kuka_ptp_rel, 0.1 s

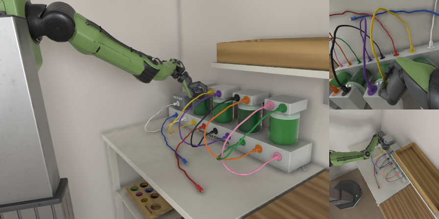R joints 24 51 52 -87 -84, 318 -736 233, -50 -85 -13, 12 8 -99, 0, tips 20 36 105, 20 55 107, 7 43 68, -10 41 60. Torso joints 890. Base. Camera -797 -334 508, 95 -16 -28, -18 -98 -6

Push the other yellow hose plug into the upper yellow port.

PTP_REL {A1 0.85, A2 -0.05, A3 -1.09, A4 0.67, A5 -0.17}
GRIP(0.5)
SET_middle({middle_x 0.0, middle_y 0.0, middle_z -1.0})
